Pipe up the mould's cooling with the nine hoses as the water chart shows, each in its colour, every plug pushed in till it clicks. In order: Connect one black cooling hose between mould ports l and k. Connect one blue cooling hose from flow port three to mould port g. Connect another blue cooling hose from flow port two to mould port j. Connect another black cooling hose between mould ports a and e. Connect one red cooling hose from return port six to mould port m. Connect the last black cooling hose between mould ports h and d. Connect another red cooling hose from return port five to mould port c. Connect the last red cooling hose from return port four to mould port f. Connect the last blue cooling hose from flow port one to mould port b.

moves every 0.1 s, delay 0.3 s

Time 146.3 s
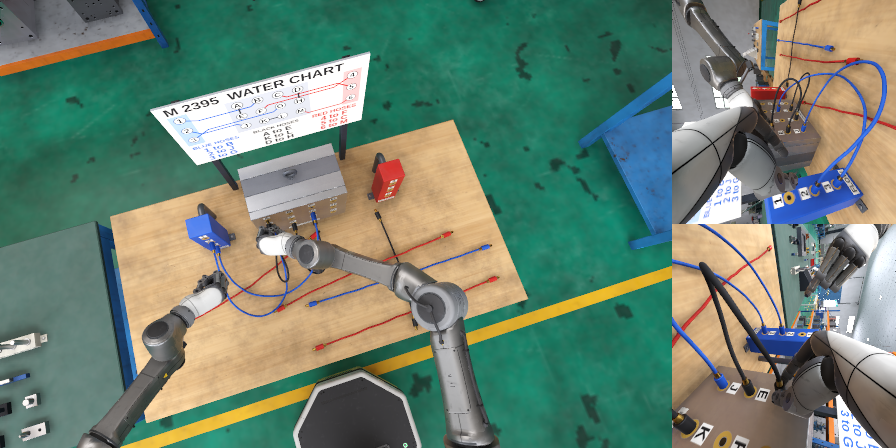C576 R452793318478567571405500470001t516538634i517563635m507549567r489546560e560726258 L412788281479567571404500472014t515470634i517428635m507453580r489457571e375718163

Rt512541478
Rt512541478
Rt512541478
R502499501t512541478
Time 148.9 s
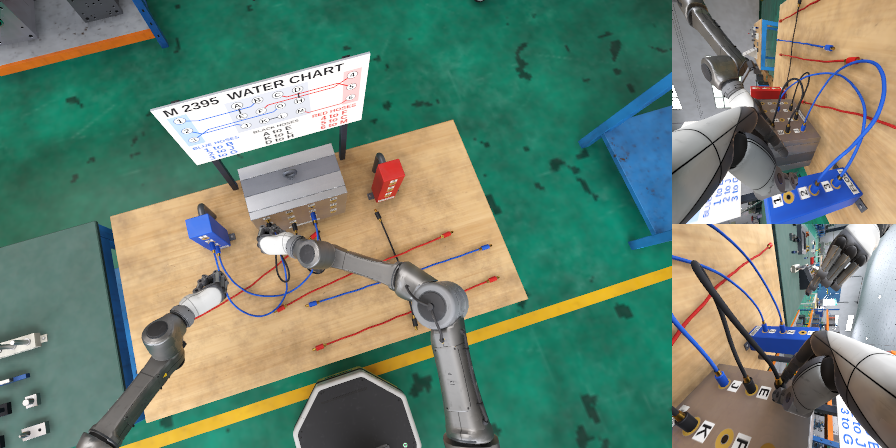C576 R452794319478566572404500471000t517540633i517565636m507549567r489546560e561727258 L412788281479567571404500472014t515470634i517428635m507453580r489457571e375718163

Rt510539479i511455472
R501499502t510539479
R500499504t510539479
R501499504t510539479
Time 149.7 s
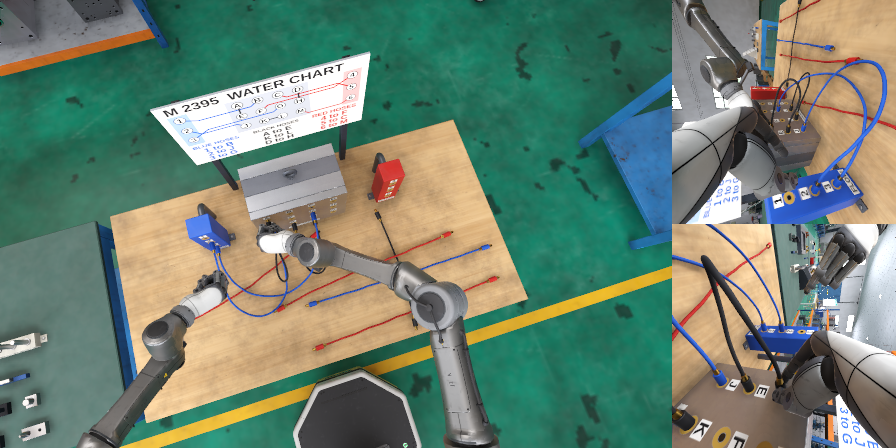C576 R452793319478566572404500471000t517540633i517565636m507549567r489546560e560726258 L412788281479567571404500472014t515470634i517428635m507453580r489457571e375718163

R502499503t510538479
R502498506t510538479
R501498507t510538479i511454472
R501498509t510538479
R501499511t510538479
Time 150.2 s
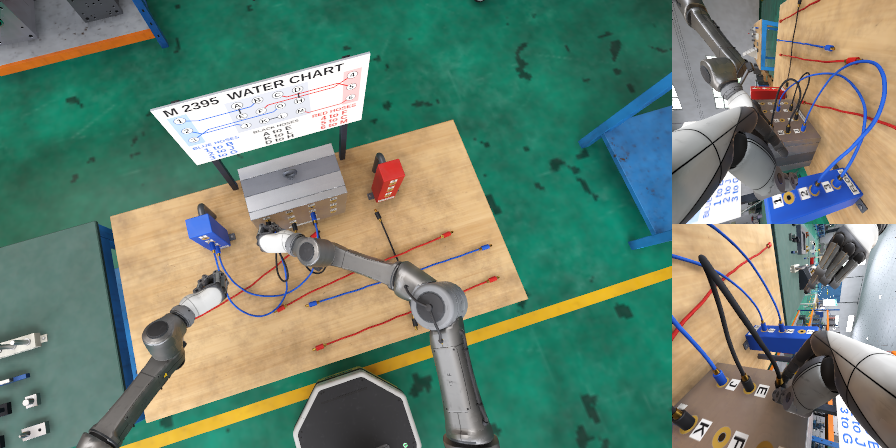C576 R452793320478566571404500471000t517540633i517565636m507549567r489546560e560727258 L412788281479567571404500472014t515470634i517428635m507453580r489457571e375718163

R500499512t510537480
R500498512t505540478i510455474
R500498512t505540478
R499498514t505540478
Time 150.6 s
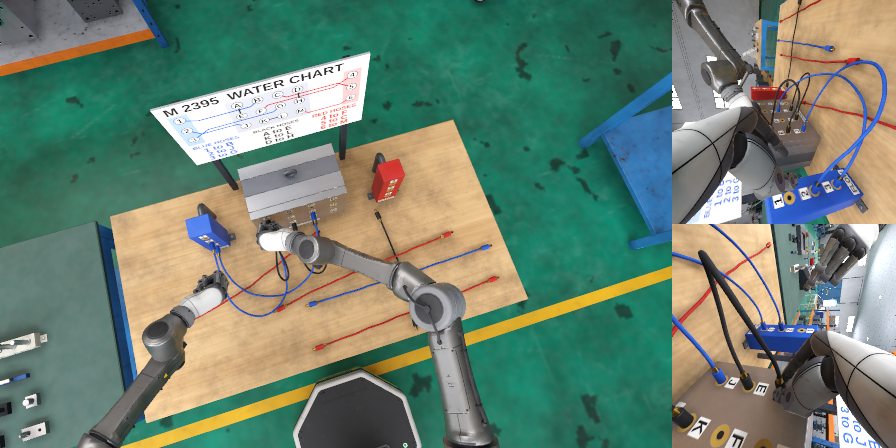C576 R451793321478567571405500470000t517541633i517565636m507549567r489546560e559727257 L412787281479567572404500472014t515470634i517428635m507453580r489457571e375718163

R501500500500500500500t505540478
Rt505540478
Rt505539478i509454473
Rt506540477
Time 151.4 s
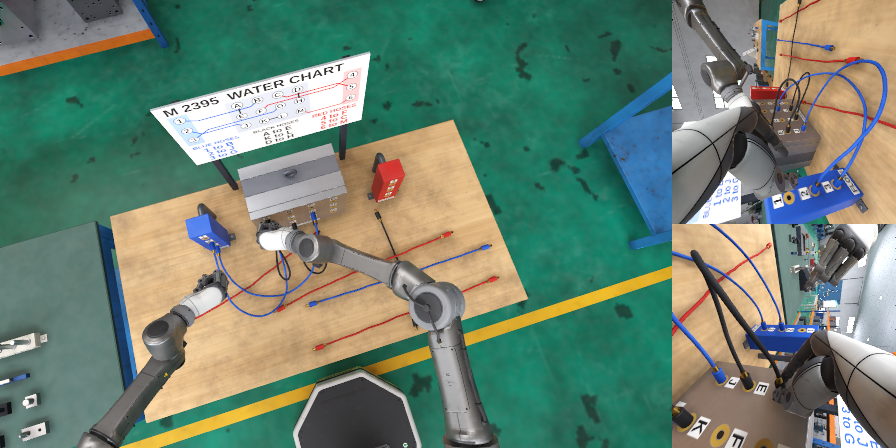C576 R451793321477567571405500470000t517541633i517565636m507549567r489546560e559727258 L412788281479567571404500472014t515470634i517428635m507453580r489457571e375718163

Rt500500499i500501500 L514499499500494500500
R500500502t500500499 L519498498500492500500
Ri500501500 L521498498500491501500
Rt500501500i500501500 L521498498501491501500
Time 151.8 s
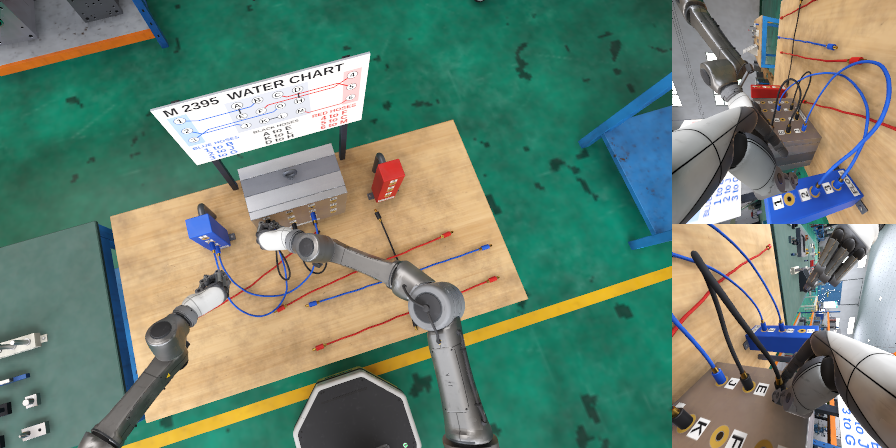C576 R451793321477568570405500469002t517539634i517565636m507549567r489546560e559727257 L414788281477567571405501469014t515470634i517428635m507453580r489457571e375719163

R502494496t500498500i500504500 L522497498501491500500
R504484489t499492500i499507499m500500502r500498505 L522497498501490500500
R508475480t498491501i499504500m500499507r500497507 L522497498501490501500
R515470469500501500500t499494501i499501500m499499509r500497507 L522497498500490501500
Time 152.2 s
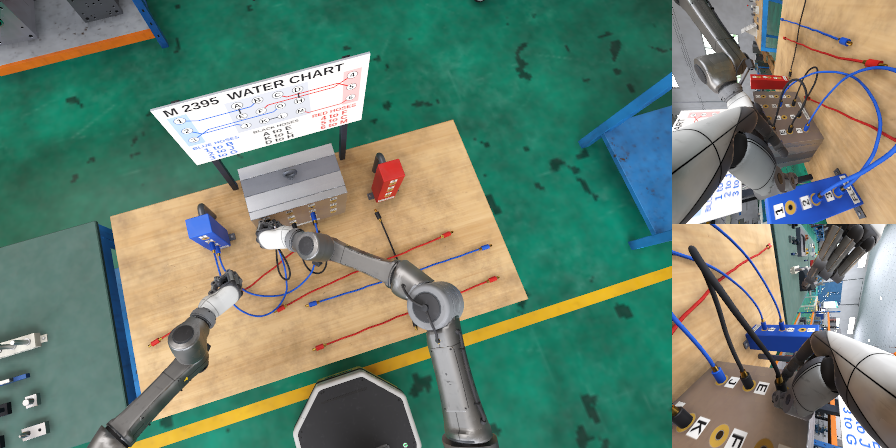C576 R451793322477568570405500469005t516537633i517568636m507549567r489546560e558727257 L422787281467567567410500456014t515470634i517428635m507453580r489457571e375725164

R524473467500503500500t500498501m499498508r500499506 L522497498500490500500
R537484476499508500500t500501500r500500504 L523498498501491500500
R548496488499513500500t500501500m500500502 L522499499501491501500
R552504498500515499500m500501502r500500501 L522499500500490501500
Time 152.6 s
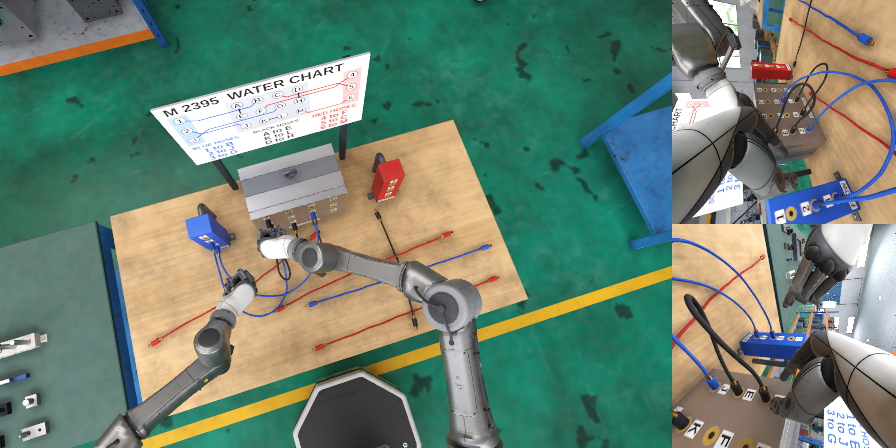C576 R455783312477567571405500470015t515529634i516573636m507547575r489543567e565716257 L431786280457566561418500443014t515470634i517428635m507453580r489457571e377729169

R553508503500516499500r500500501 L522499499500490501500
R553510505500516499500m500501502e524493496 L521499499500490501500
R552511506500516499500e523495496 L521498499500491500500
R552511506500516499500m500500501e522500497 L521498498500491500500
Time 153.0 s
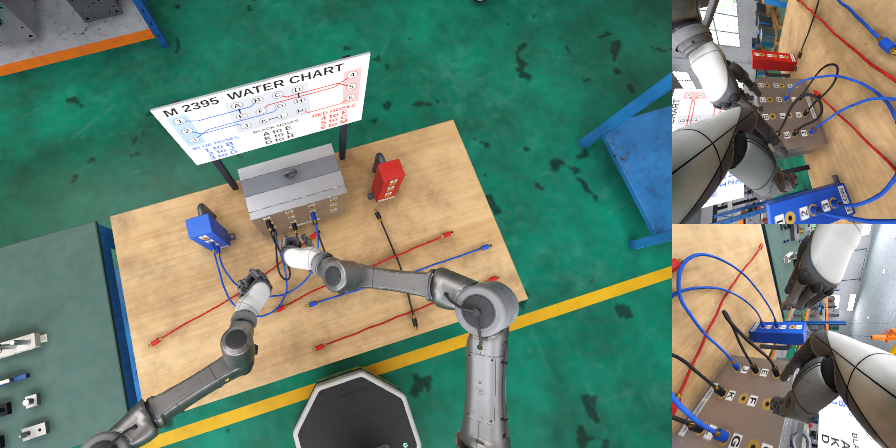C576 R476781308491567574401499488014t515530634i516573636m507547579r489543571e579705255 L440786280448566555427500431014t515470634i517428635m507453580r489457571e381733178

R552512506500516499500e521502497 L521499498500490501500
R551513506501516499500e520504497 L522500498500490501500
R551514507501516499500e521510498 L522500499501490501500
R551513506500516499500e526514497 L521499499501490501500
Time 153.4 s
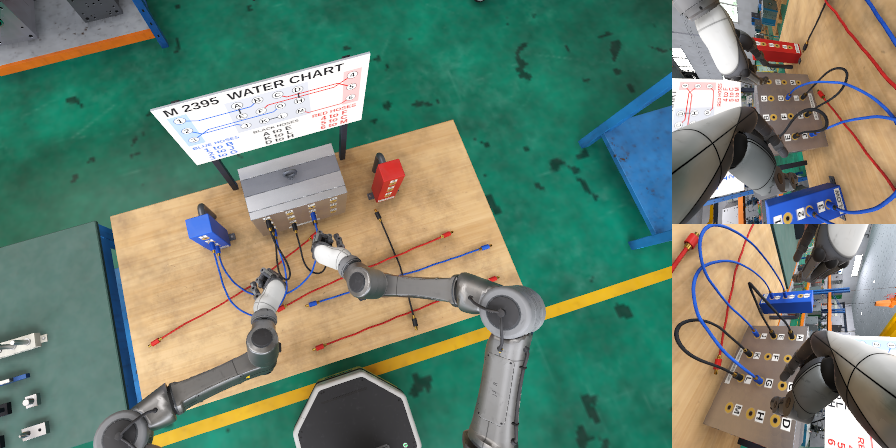C576 R499786311509567574401500512014t515530634i516572636m507547580r489543571e591703253 L448786279441566547438500421014t515470634i517428635m507453580r489457571e388735188

R551513506500516499500 L521500499500490501500
R550513506501516499500 L522501498500491500500e529504524
R550513506501516499500e523517496 L523502498500491500500e529504522
R549513506500515499500e525519494 L523503498500490501500e531507521
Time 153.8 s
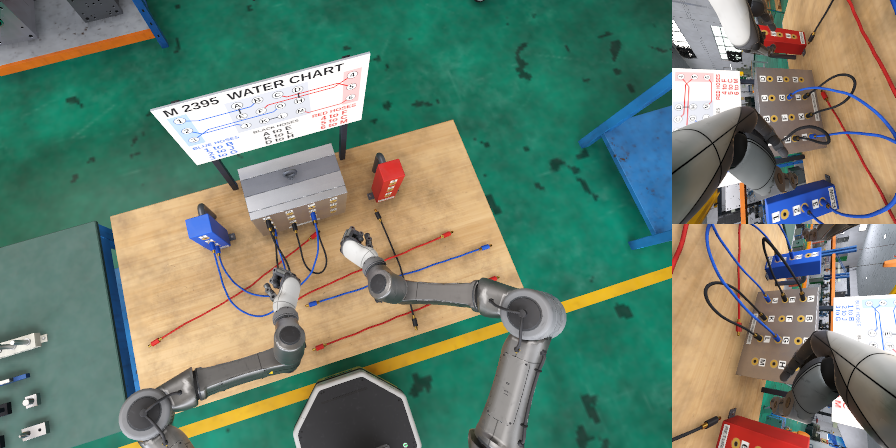C576 R523792314526567570406500535014t515530634i516572636m507547580r489543571e602707251 L457786279434565537451500413014t515470634i517428635m507453580r489457571e398738198

R550513506500514499500e521514493 L524504499500490501500e534509521
R550511507501514499500e519508493 L525505499500490500500
R550512506501513499500e517507493 L526507498500491500500
R550512506501512499500e515506493 L526507498500491501500
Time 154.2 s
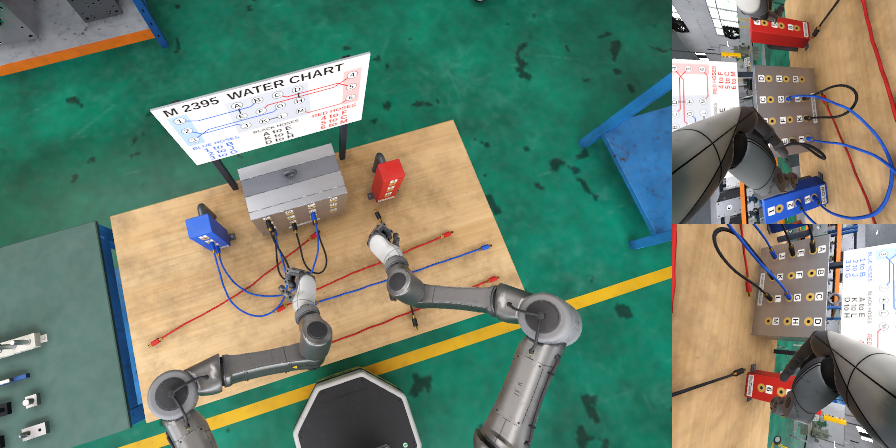C576 R545798317542567562417501555014t515530634i516572636m507547580r489543571e614713249 L467788278429565527464500407014t515470634i517428635m507453580r489457571e411740208

R549511506500512499500 L525509498500490501500
R549511506500512499500e519514491 L523511498501490500500
R549512506501512499500e519518491 L520515498501491500500
R548516506501512499500e513516494 L515520498500492500500
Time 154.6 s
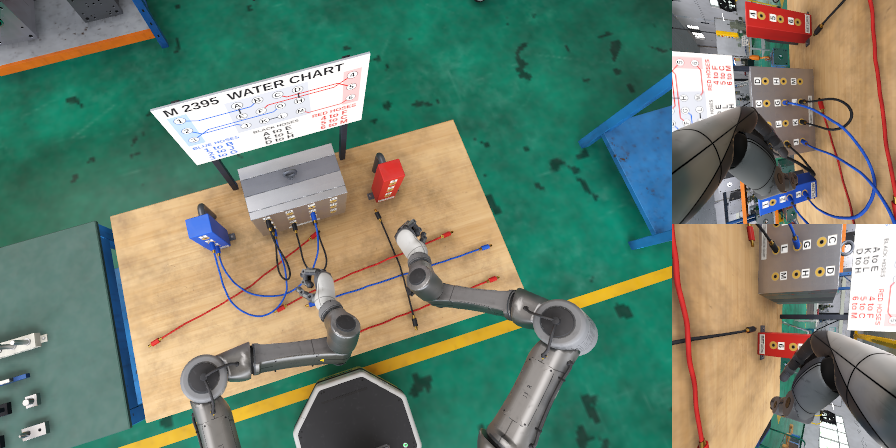C576 R569804320553566553429501570014t515530634i516572636m507547580r489543571e623716245 L479791278425565516479499402014t515470634i517428635m507453580r489457571e426744216

R541522506500512500500e503515500 L509523499500492500500
R527529504500513500500 L503522500500493500500
R513531501501512499500 L499520499500494500500
R503524500501509499500 L499514499501496500500e509505501
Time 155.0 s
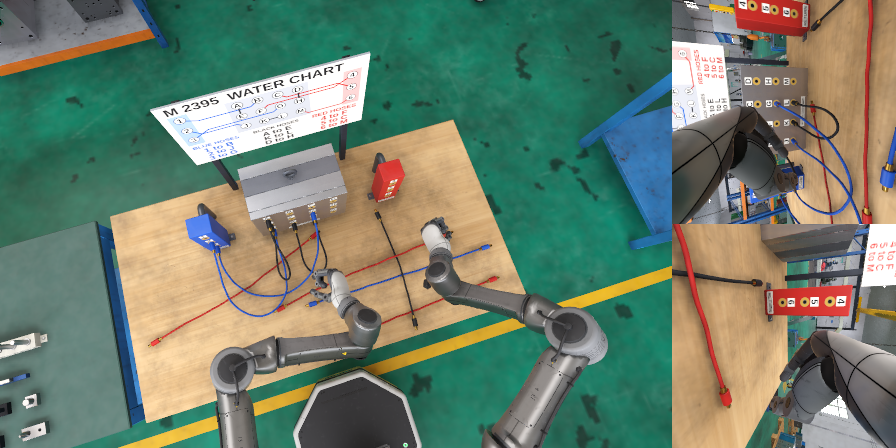C576 R591811322563565542443501582014t515530634i516572636m507547580r489543571e631722240 L487799277424565505493500400014t515470634i517428635m507453580r489457571e439751219

R499514499500505499500 L499507499e506498502
R499505498 L500502498500500500500e503497501
R499500498
hold
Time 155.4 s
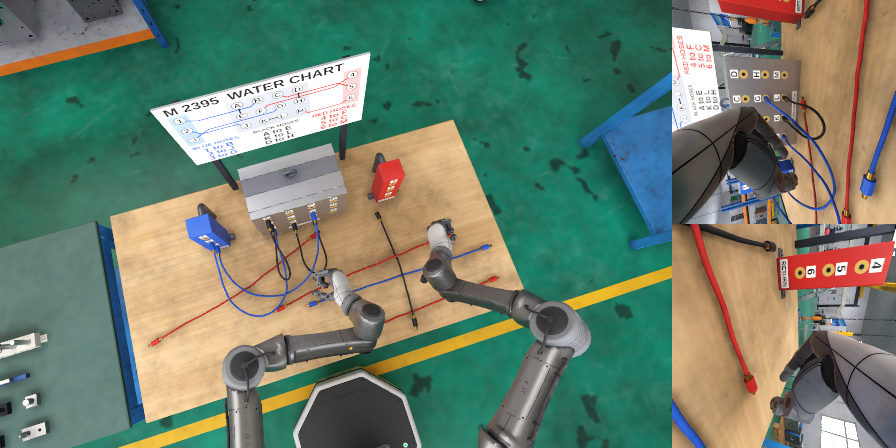C576 R597823323569565532457501590014t515530634i516572636m507547580r489543571e628730243 L487807277423564499501500400014t515470634i517428635m507453580r489457571e445756220

hold
hold
hold
R498498499 L499498499
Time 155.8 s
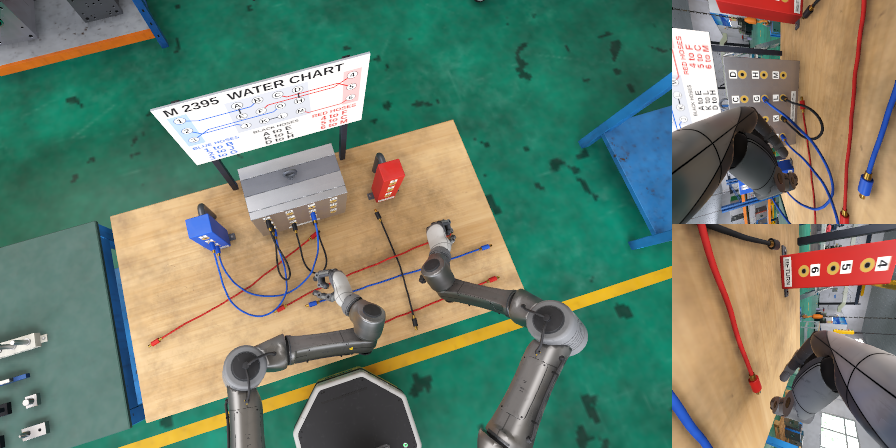C576 R597824323570565531458501591014t515530634i516572636m507547580r489543571e626731244 L487808277423564499501500400014t515470634i517428635m507453580r489457571e445755220

hold
L498499499
hold
hold
R499506498501502500500
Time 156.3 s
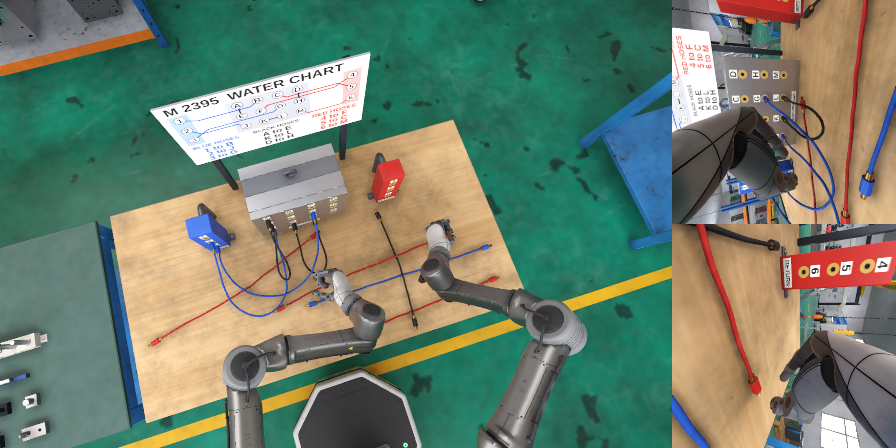C576 R597824323570565532458501591014t515530634i516572636m507547580r489543571e626731245 L487807277423564499501500400014t515470634i517428635m507453580r489457571e445755220

R499514497502503500500
R500519497
R500520498501501500500t500501500i500497500 L500499499
R500516499t501504500i501494500e492512504
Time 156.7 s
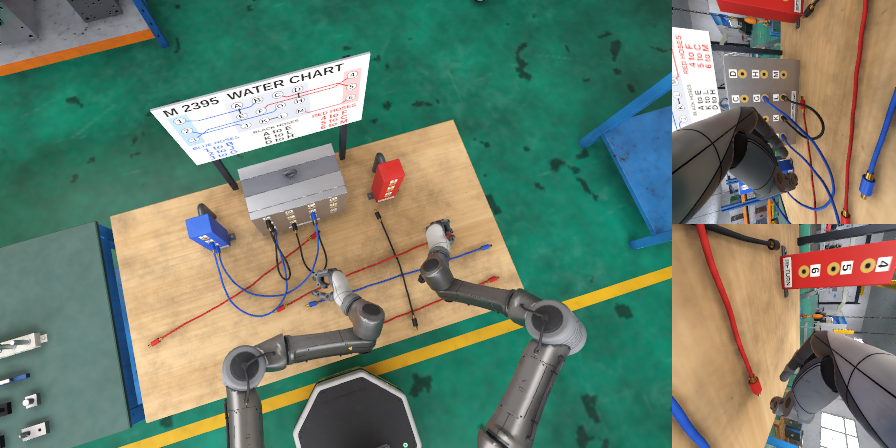C576 R597825323570565531459501591014t515530634i516572636m507547580r489543571e625732245 L487807277423564499501500400014t515470634i517428635m507453580r489457571e445755220

R499509499i501493500
R498503498500500500500t500504500i500493499
R499500498t501504500i501493499
Ri501493499
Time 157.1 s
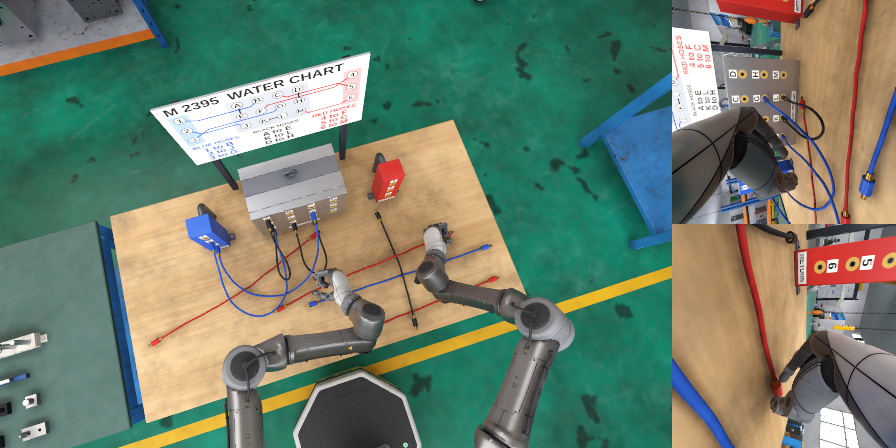C576 R597834323570564530461500592011t515531634i517570636m507547580r489543571e623738246 L487808277423564499501500400014t515470634i517428635m507453580r489457571e445756220

Rt501504500i501496500
R501501498t501515495i503484494m500500499r500500499
Rt503531486i506469484m500500497r500500497
R500499498t505542477i509458473m500500496
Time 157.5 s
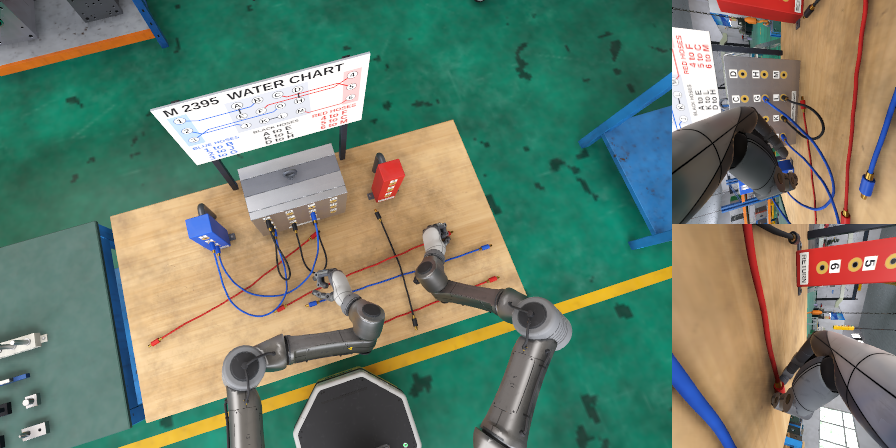C576 R596835323570564531461499592005t516535634i517564636m507547580r489543571e622739247 L487807277423564499501500400014t515470634i517428635m507453580r489457571e445756220

R499496497t505541478r500500497
R497490497t505540478i509458474m500500497r500500497
R496485497t504534484i508463480m500500497r500500497
R495483497t502526489i505469485m500500497r500501497
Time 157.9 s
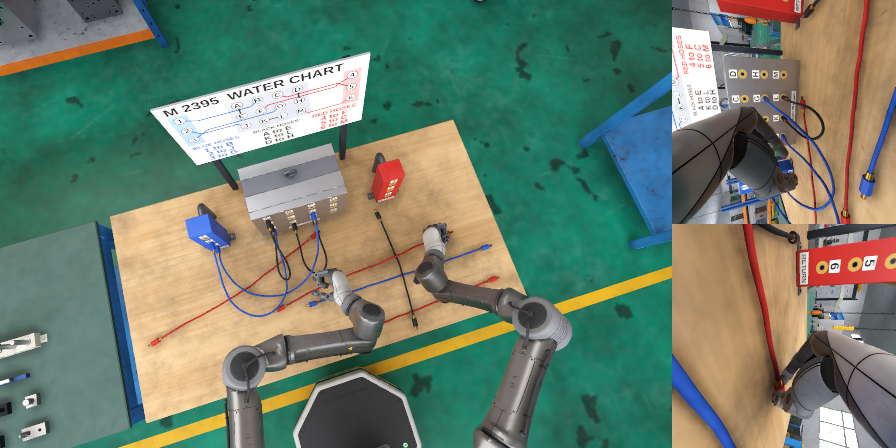C576 R596835323570564531461499592001t517538633i517563635m507547577r489543569e622739247 L487807277423564499501500400014t515470634i517428635m507453580r489457571e445756220

R495485497t501518494i504477491m500500497r500501497
R498490498t501517494i504478491m500500497r500501497
Rt501518493m500500497r500501497
Rt501519493m500500497
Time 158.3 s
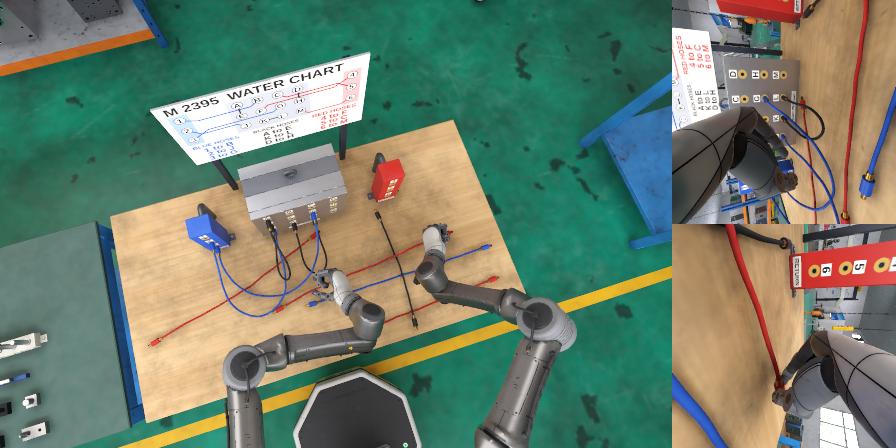C576 R595830322570564531461500592001t517538633i517563635m507547574r489544565e624736246 L487807277423564499501500400014t515470634i517428635m507453580r489457571e445756220

Rt502519493m500501497r500501498
Rt502519494r500502499
R501498499t502519494 L500500498500499500500
R512499503t503519493e501499499 L504503500500497500500e512495503
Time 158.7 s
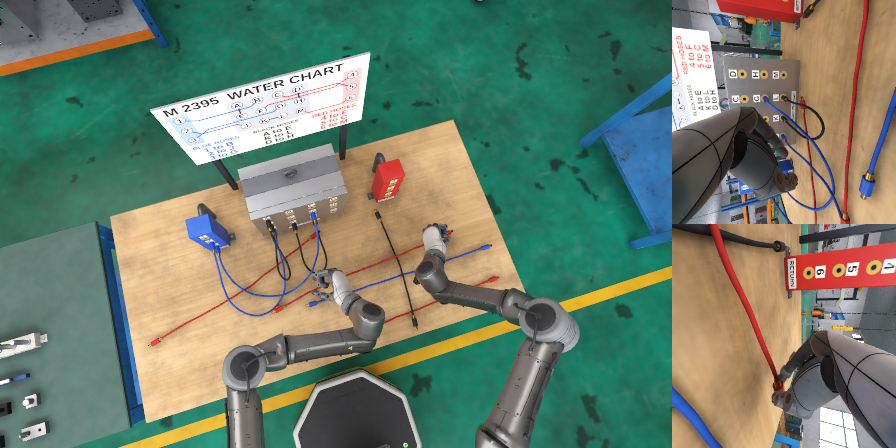C576 R595828322570564530461500592002t516537634i521563636m507547570r489545561e624735246 L487807277423564499501500400014t515470634i517428635m507453580r489457571e445756220

R525500509e506499496 L510508503500494500500e523492505
R538500513t503522492i500476490e512500493 L515512505501491500500e532495505
R546501515e515501491 L518514506501489500500e540500504
R549498517t505526489i501472486e514502490 L518514506500489500500e541506501
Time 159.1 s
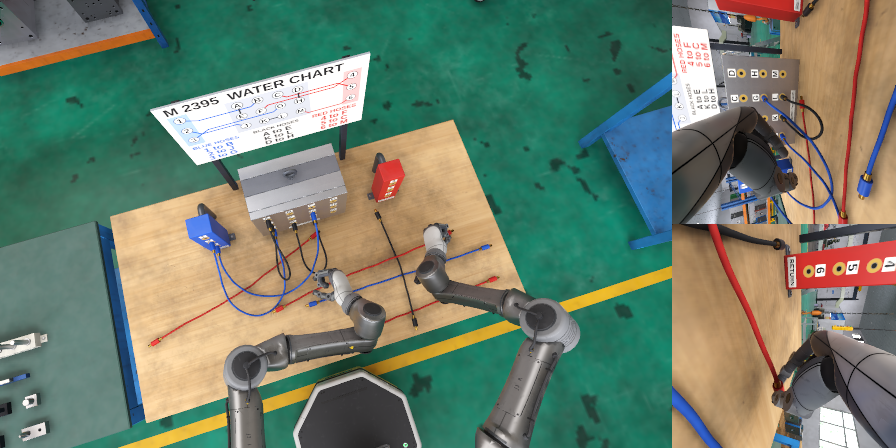C576 R597828323571564530461500592002t516537634i521563636m507548568r489547560e625734245 L488808277423564497503499400014t515470634i517428635m507453580r489457571e447755220

R549495517t505530487i501468483e513502491 L517515505500489499500e539511497
R547491516500500500500t506534484i503465480e512500491 L514515504501489499500e540509496
R544487514t507538480i507462478e510499492 L511514504501489500500e541507494
R527488507t508542477i509459475 L507511502501490500500e535507494
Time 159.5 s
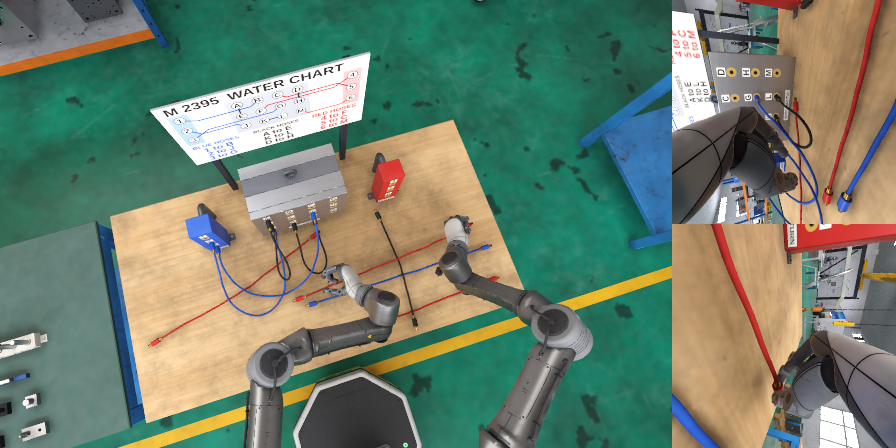C576 R616828330571564530461500592002t516537634i521562636m507548568r489547560e631734241 L495815280424564485519499402014t515470634i517428635m507453580r489457571e463755222

R508492500t508542477i509459474 L503509500501491499500
R493496495t507538480i508461477 L500507499501494499500
R487499494t506530486i507467483m500501499r500500499 L498504499501497500500
R490500495t505523491i505474488m500501498r500501498 L498501499501498500500
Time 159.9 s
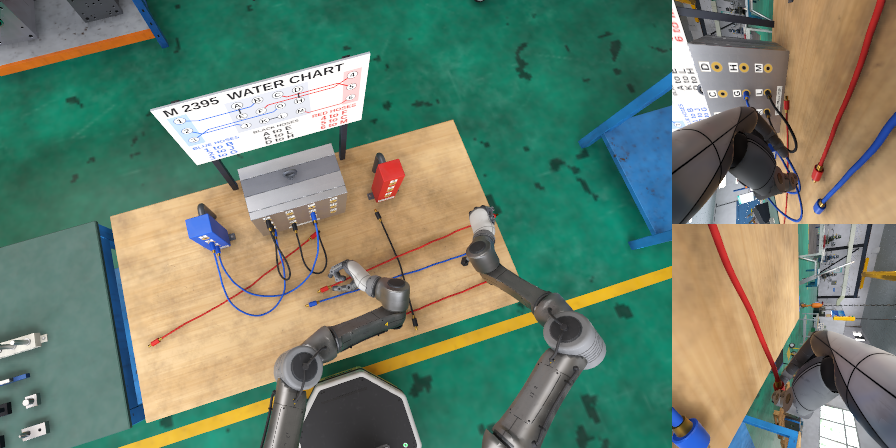C576 R634825336571564530461500592001t517538634i517563636m507548568r489547560e636732237 L501821282428564472536500407014t515470634i517428635m507453580r489457571e479758220

Rt504518493i504479491r500500499
hold
R500498499t505519493m500500501
hold
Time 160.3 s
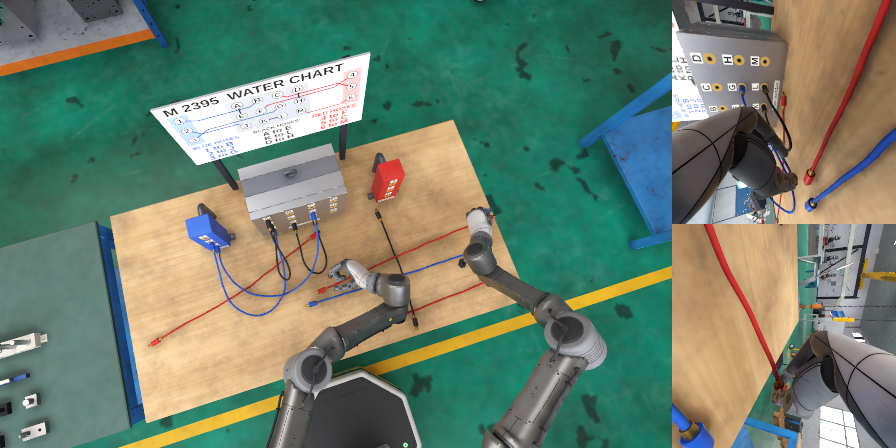C576 R631824335571564530461500592002t516538634i517563636m507549567r489547559e636732237 L501824282431564468543500410014t515470634i517428635m507453580r489457571e483761218

hold
hold
hold
L489504492500501500500t500499500
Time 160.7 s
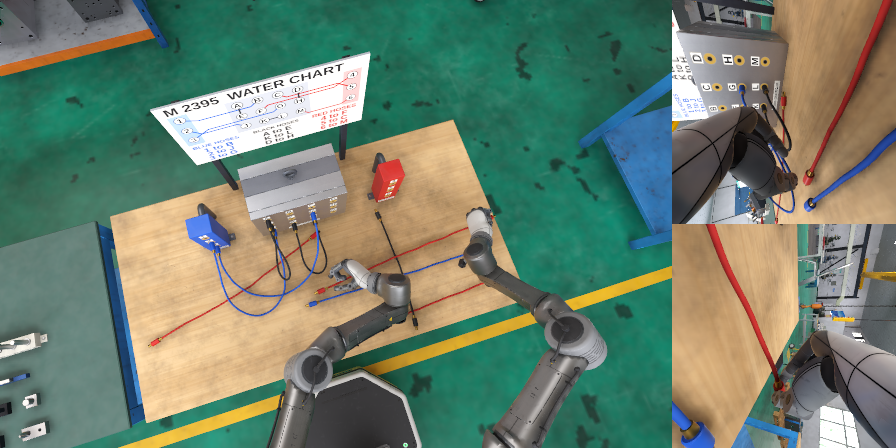C576 R631825335571564530461500592003t516537634i518563635m507549567r489547559e636732237 L501824282431564468543501410014t515470634i517428635m507453580r489457571e484761218

L479511487499502500500t500494499i500505499m500500499r500500499
Rt505520493r500500501 L476517486t500499500i499501500m500499500r500500501
Rt505520493 L479521488t500497499i500503499r500499500
Rt505520493 L488519492500500500500t500502500i500499500m500500501r500500501
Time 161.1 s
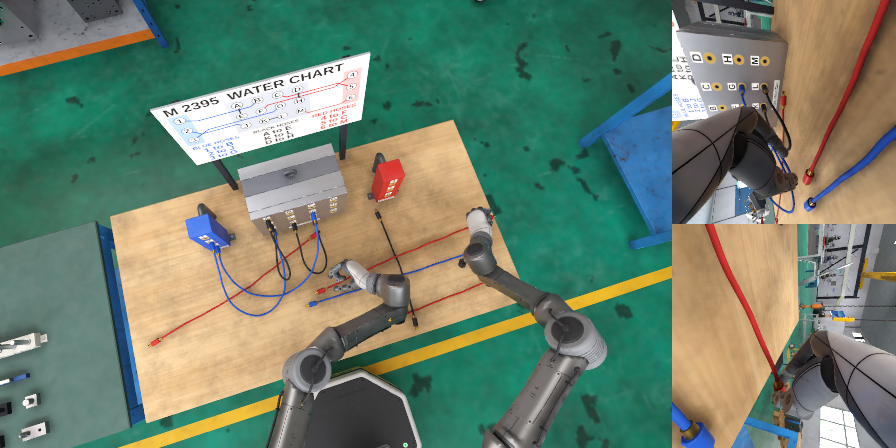C576 R631825335571564530461500592003t516537634i518562635m507549567r489547559e636732237 L500825281430564468542501409013t515470634i517428635m507453580r489457571e480761219

Rt505520493 L496513496t500500501
Rt505520493 L500506497t500498501i500502501
Rt506520493 Lt501496500
Rt506520493 L499500498t501494500i500504500
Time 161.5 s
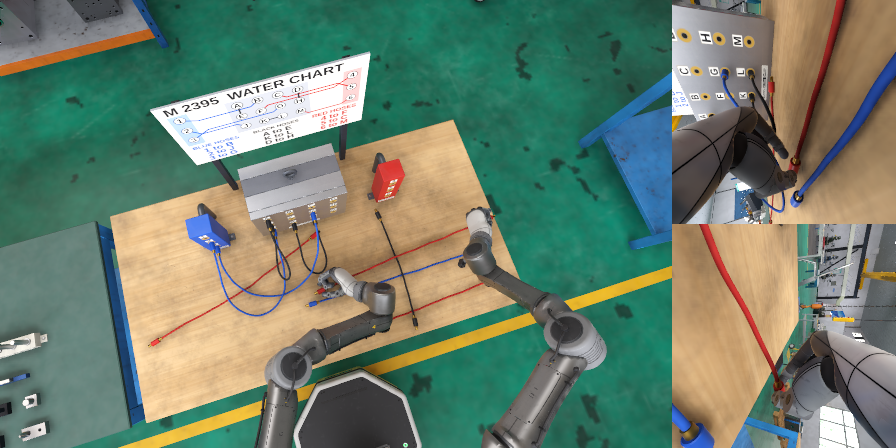C576 R630824335571564530461500592003t516537634i518562635m507549567r489547560e636732237 L491833276430564469541500409009t516467634i517431635m507453580r489456571e471765219

Rt506520493 Lt501494500i501507500
Rt506520493
Rt506520493 Lt501493500i501506500
Rt506520493 L499499499t501490497i501510497m500500499r500500499
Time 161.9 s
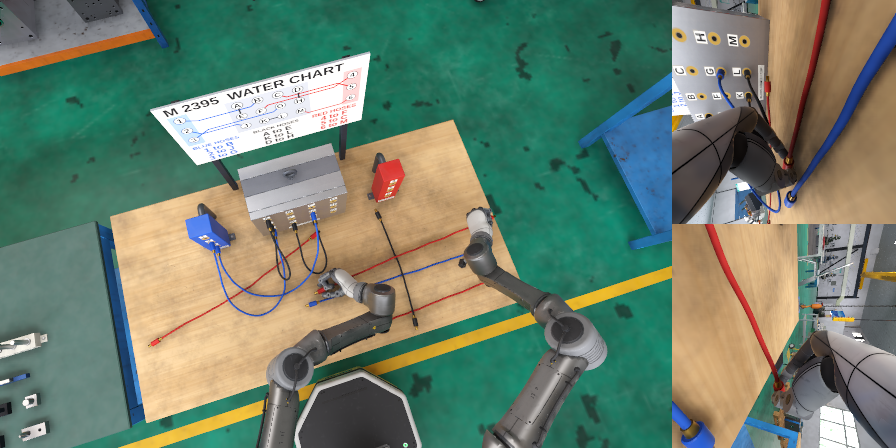C576 R631824334571564530461500592003t516537634i518562635m507549567r489547560e636732237 L492835276430564469541500409007t516465635i516431636m507453580r489457572e472767218

Rt506520493 L500496499t503473489i505526489m500500497r500500497
Rt506520493 L501491499t505459478i508539478m500500496
Rt506520493 L502486500t504463482i507534482r500500497e504489503
Rt506520493 L503484500t503472488i505527487m500500497r500500497e504489503
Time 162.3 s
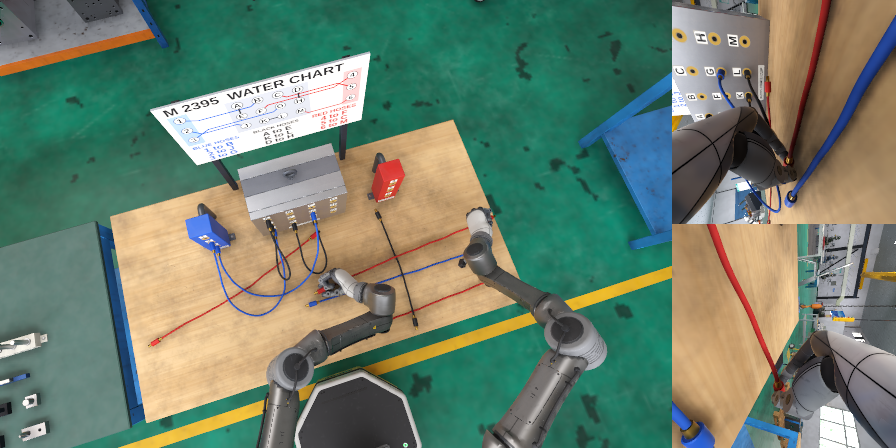C576 R631825335571564530461500592003t516537634i518562635m507549567r489547560e636732237 L492835276430564469541500409003t516463636i517435636m507453580r489457572e472767218

Rt506520493 L503484500t502479492i504521491m500500497r500500497
Rt507520493 L502490500t502479492m500500497r500500497
Rt507520493 Lt502479492m500500497r500499497
Rt507520493 Lt502479492m500500497r500499497
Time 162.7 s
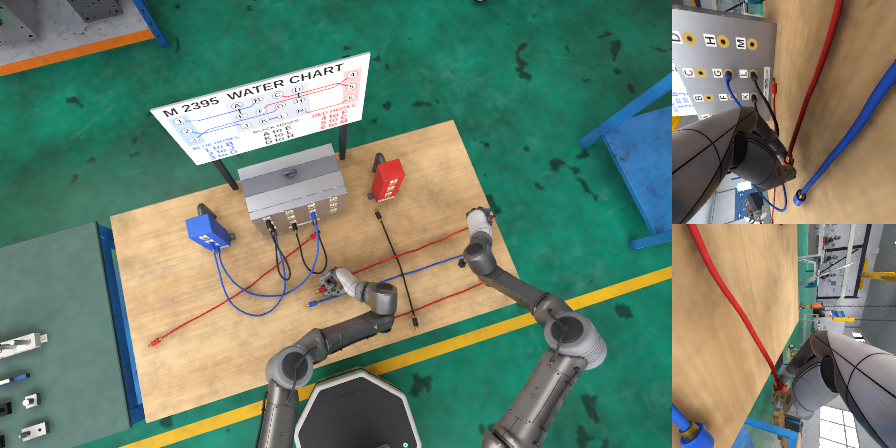C576 R631824335571564530461500592003t516537634i518562635m507549567r489547560e636732237 L493830277430564469541500409000t517461635i517436636m507453576r489457568e472763219

Rt507520493 Lt502479492m500500497r500499497
Rt507520493 Lt502479492m500500497r500499497
Rt507520493 Lt502479492m500500497
R497492498500499500500t507520493 L500491499500502500500t502479492m500499498r500499499
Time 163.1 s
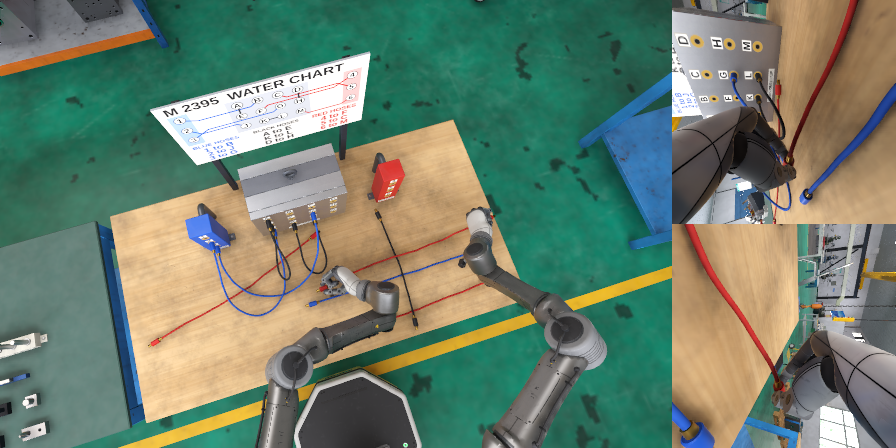C576 R631825335571564530461500592003t516537634i518562635m507549567r489547560e636732237 L494828277430564469541500409001t517461634i518436636m507453572r489456564e472762220

R493481498500497500500t507520493 L501478501500504499500t503479492r500499499e495484505
R488469498500494500500t507520493 L501464504500507499500t503479492m500499499e492464509
R483459497500491500500t507520493 L502454507500510500500t503476491i503524490e494447510
R479455497500489501500t508522492i503478490 L503450509500513500500t504472488i504528487e493448508
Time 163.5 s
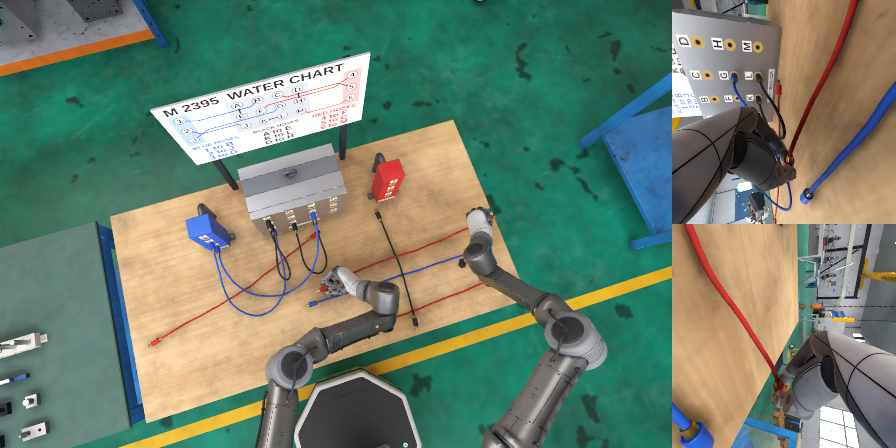C576 R630824335570564530460500592003t516537634i518562635m507549567r489547560e637731237 L494826277429564470539500408001t517462634i518436636m507452569r489455561e471761220

R475455497500486501500t508522492 L504451511500515500500t504468485i504532484e489459504
R473459498500485500500t509527489i503473487 L504457512500517499500t505464482i506536481e486466502
R472464498500484500500t509531486i501468483 L504464513500518499500t506460479i508539477
R471470498500484500500t510535484i504465481 L503471513500518499500t507457476i509542474
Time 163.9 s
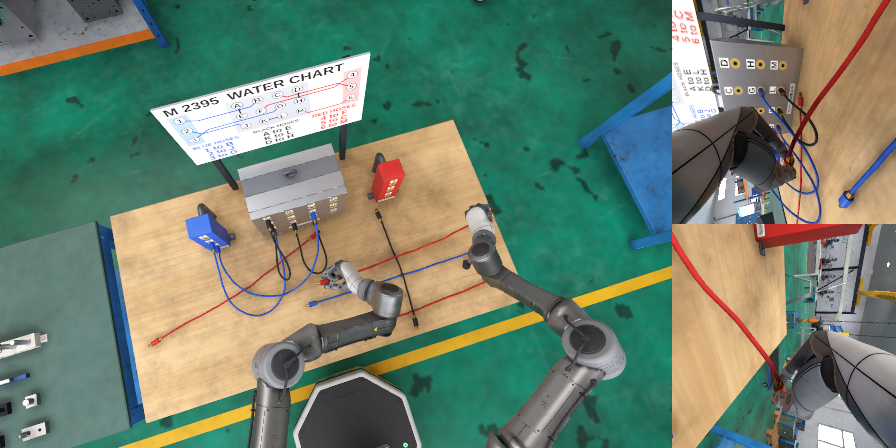C576 R623808334566565539449500586003t516537634i520562636m507549567r489547560e641721232 L495808281426564481525500403002t517461634i518436636m507451568r489454560e466741224

R471477498499484501500t510539480i508463479 L503477513500518500500t506457476
R472482498499484501500t511543477i509460476 L504482513500518500500t506458476
R472487498500484500500t511542477 L504487513500518499500t506458477e483495498
R472490498500484500500t511541477 L503491513500518499500t506459477i510544474
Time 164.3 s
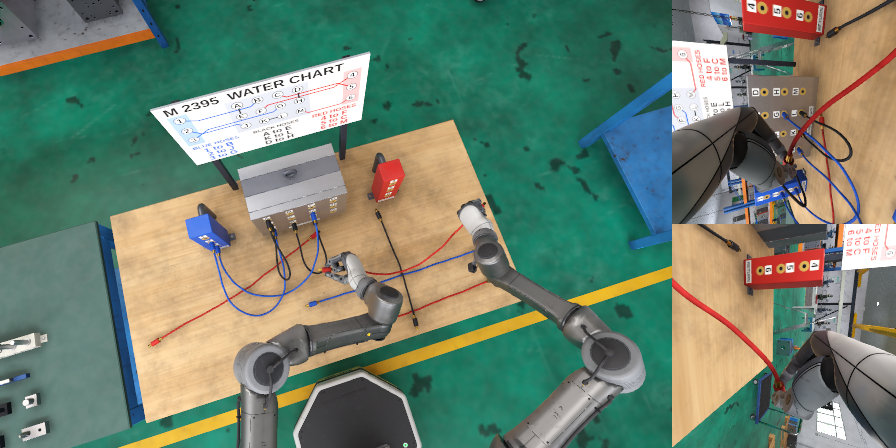C576 R610792334555564554430500571003t516537634i517562635m507549567r489547560e644713227 L497792288424565501498500400001t517461634i517436636m507451568r489454560e459728224

R471494498500484501500t511541478i510459475 L502495513500518499500t506459477
R472498498500484501500t510540478 L502498513501519499500t506459477
R472500498499483501500t510540478 L502501513501519499500t506459477
R472502499499483500500t510540478 L502503514500518499500t506459477
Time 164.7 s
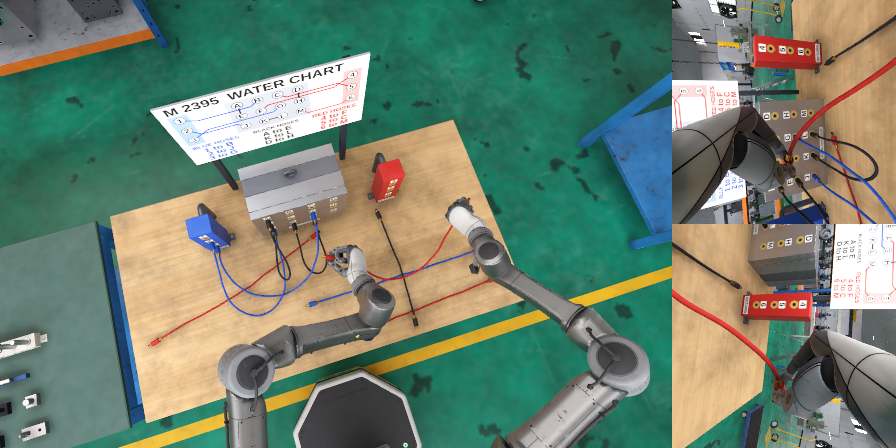C576 R598786334540565565415500553002t517538633i517563635m507549567r489547560e645712226 L499786295427565522471499404000t517460634i517435636m507451568r489454560e452723223

R472505499500484500500t510540478 L502505514500518499500t506459477i510544473
R472507499500484501500t510540478 L502507513500519499500t506459477e485506497
R472508499499484501500t510540478 L501510514500519499500t506459477e486507497
R472511498499484501500t510540478 L501512514500519499500t506459477
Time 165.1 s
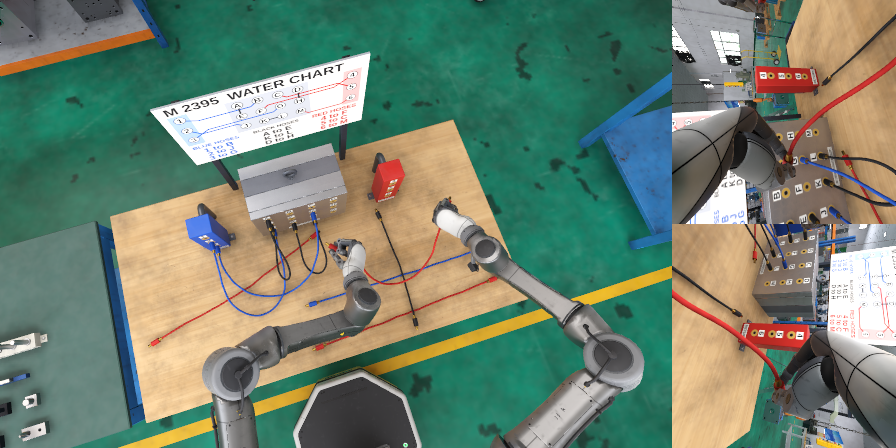C576 R584787334523565572405501530002t517538633i517563635m507549567r489547560e644716228 L501786302436565541445500416000t517460634i517435636m507451568r489454560e444723222

R472513498500484500500t510540478 L501514514500519498500t506459477
R472515499500484500500t510540478 L501517514500519498500t506459477
R471517500500484501500t510540478 L501519515500518499500t506459477
R472523502500484500500t510540478 L500525517500518499500t506459477
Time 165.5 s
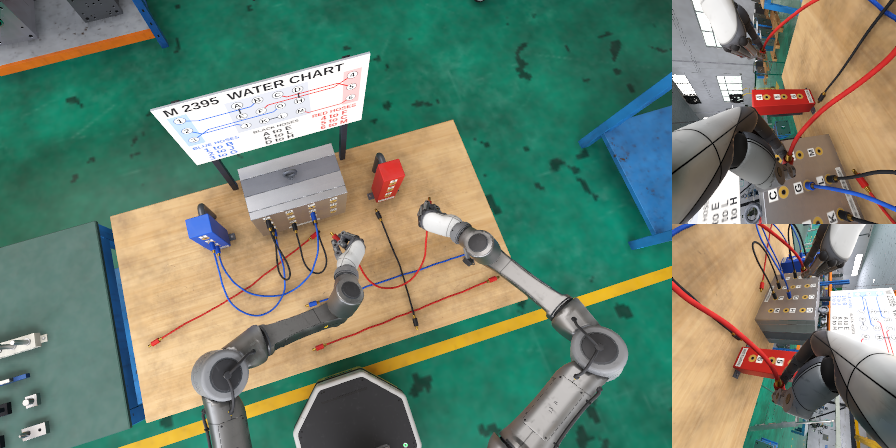C576 R571791335504566575400500506002t517538633i517563635m507549567r489547560e642726231 L503790310450565557424499435000t517460634i517435635m507451568r489454560e438725221

R473531504500485500500t510540478 L500533519500518499500t506460477
R477537508500489500500t510540478 L498539518500514499500t506460477
R485541510500495500500t510540478 L496543516500507499500t506460477
R492537511500498500500t510540478 L495540513t505460478
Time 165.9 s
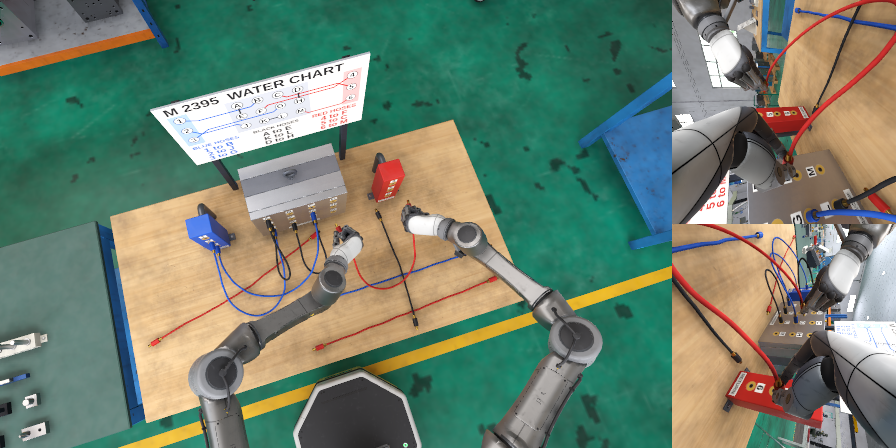C576 R559800335486566574402500481002t517538633i517563635m507549567r489547560e637738237 L505799317469566568409500458000t517460634i517435635m507451568r489454560e435734220

R495529511t510540478 L495532511t505461478
R496519510t510540478i510458474 L495521511500500500500t505461478
R496508509t510540478 L495510509t505461478
R497500506t509537481i509461477 L497503506t505461478i510545473
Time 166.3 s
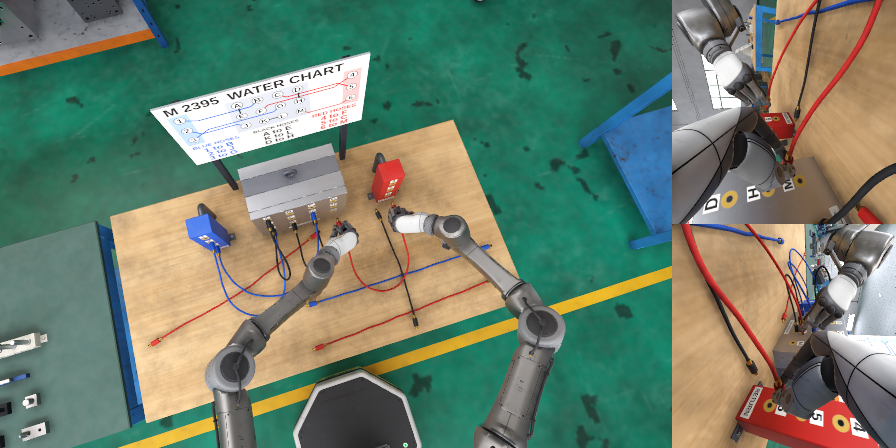C576 R551817340478567571405500470002t517538633i517563635m507549567r489547560e626753243 L505817326478566572404500471000t517459634i517434636m507451568r489454560e439751219

R498498502t509533484i508464480 Lt504463481i509543476
Rt508526489i506471486m500500499r500500499 Lt503470487i507536482m500499499r500499499
Rt508519493i504479491 Lt502478491i506529487m500499498
Rt508518494i504479492 Lt501482493i504524490m500500499
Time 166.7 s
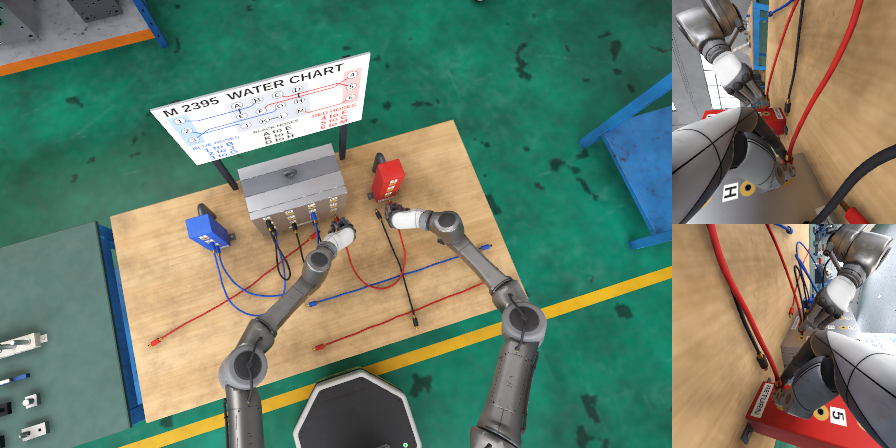C576 R550823345478566571405500470002t517538633i517563635m507549567r489547560e620758245 L503823330478566572404500471000t517459634i517435636m507451568r489454560e445757219

Rt508519494m500500501 Lt501480493i504523491
Rt508519493i502479491r500500501 Lt501480492m500500501r500500501
R500499498t508520493 Lt502479492i504522491m500500501
Rt508520493 L500498497t502478492
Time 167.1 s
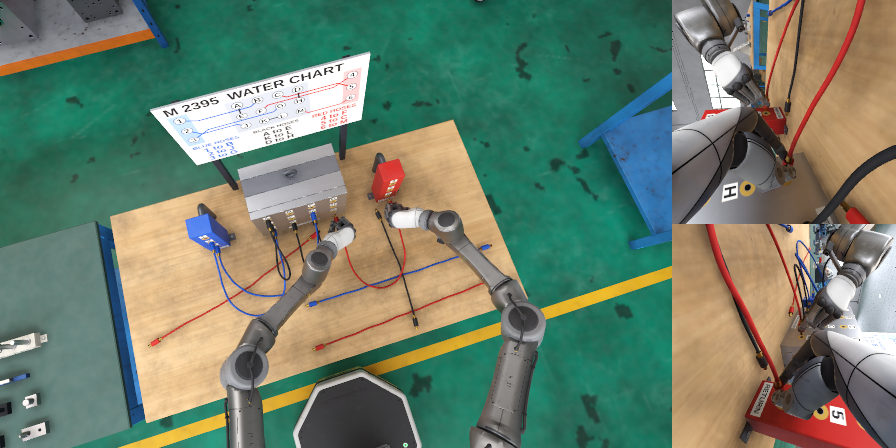C576 R550823345478566572404500471003t516537634i519563636m507549566r489547559e620758245 L503823331478566572404500471002t517461634i517436635m507451566r489453559e445757219

Rt509520493i504480492 Lt502478492
R500498498t509520493 Lt502479492
Rt508520493 Lt502479492
Rt508519493i502479491 Lt502479492
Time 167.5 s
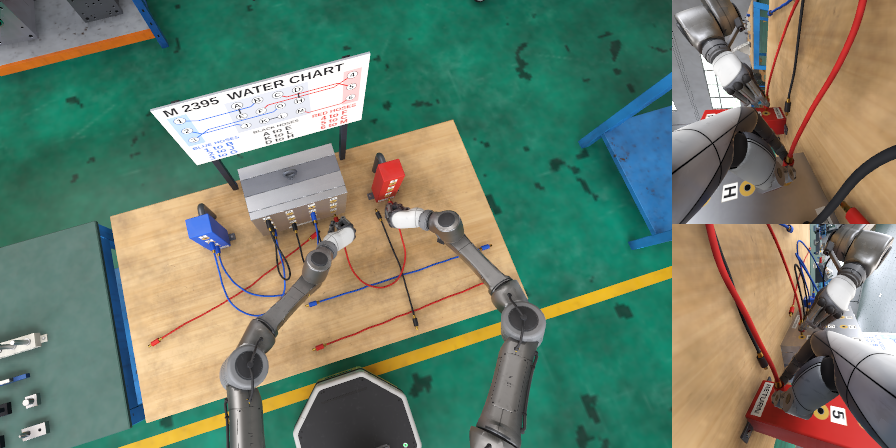C576 R550823345478566572404500471003t516537634i517563635m507549567r489547560e620758245 L503823330478566572404500471003t516462634i517436635m507451567r489453560e445757219

Rt509519493 L499499498t502479492
Rt509520493 Lt502479492
Rt509520493i504480492 Lt502479492
Rt509520493 Lt502479492
